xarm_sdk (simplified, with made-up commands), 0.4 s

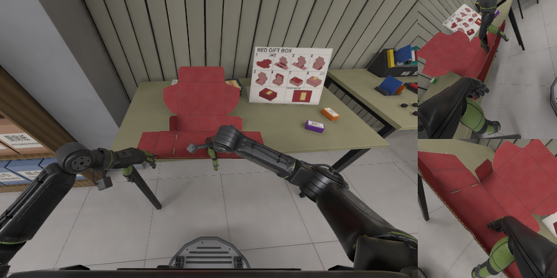R 457 -12 803, -10 -3 -99, 96 27 -11, 96, tips 15 -8 123, 21 105 125, 4 107 125, -12 107 121, -28 103 103. L 377 251 823, 1 -1 -100, -71 71 -1, 70, tips 15 -4 125, 21 -89 125, 4 -89 125, -12 -89 122, -28 -91 108. Base. Head 0 49. Camera 95 1 1333, 66 0 -75, 0 -100 0
right.set_servo_cartesian([457.4, -12.3, 803.4, -173.9, -0.1, 105.7])
right.set_gripper_position(850)
right.move_thumb(15.4, -8.1, 123.3)
right.move_index(20.8, 104.5, 124.6)
right.move_middle(3.8, 107.1, 125.2)
right.move_ring(-12.5, 107.1, 121.4)
right.move_little(-28.0, 103.4, 102.8)
left.set_servo_cartesian([376.7, 251.1, 823.2, -179.2, 0.3, -135.0])
left.set_gripper_position(617)
left.move_thumb(15.2, -4.4, 124.7)
left.move_index(21.0, -89.0, 125.5)
left.move_middle(3.7, -89.1, 125.1)
left.move_ring(-12.3, -89.3, 121.6)
left.move_little(-27.7, -91.4, 108.3)
base.move(0.0, 0.0, 0.0)
head.move(0.1, 48.8)

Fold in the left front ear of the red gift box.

right.set_servo_cartesian([453.4, -15.5, 787.2, -170.1, -0.2, 105.4])
right.set_gripper_position(848)
right.move_thumb(15.4, -11.0, 123.3)
right.move_index(20.8, 106.4, 124.3)
right.move_middle(4.7, 100.9, 128.2)
right.move_ring(-12.5, 107.3, 121.9)
right.move_little(-28.3, 104.9, 102.4)
left.set_servo_cartesian([439.3, 258.9, 820.9, -179.3, -0.1, -138.4])
left.set_gripper_position(625)
left.move_thumb(15.3, -4.2, 124.7)
left.move_index(21.1, -89.9, 125.1)
left.move_middle(3.8, -89.1, 125.1)
left.move_ring(-12.5, -89.7, 121.6)
left.move_little(-27.6, -92.1, 108.3)
base.move(0.1, 0.0, 0.0)
head.move(0.2, 48.8)
